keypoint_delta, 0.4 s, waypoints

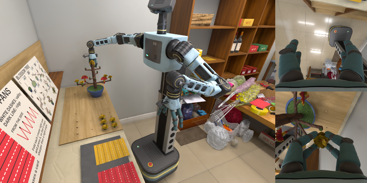R -450 467 1428, 0 100 0, -59 0 81, 15, tips 19 -15 130, 19 16 130, -19 18 130, -19 -17 130. L 172 465 580, 0 100 0, -49 0 87, 112, tips 19 66 131, 19 -66 131, -19 -66 131, -19 66 131. Base. Camera 751, 1 47 88, 100 -2 0

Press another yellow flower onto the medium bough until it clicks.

R495500496492500512510500488t499510496i500485494m501484493r501516493 L500500500500500500500500500 B500500500
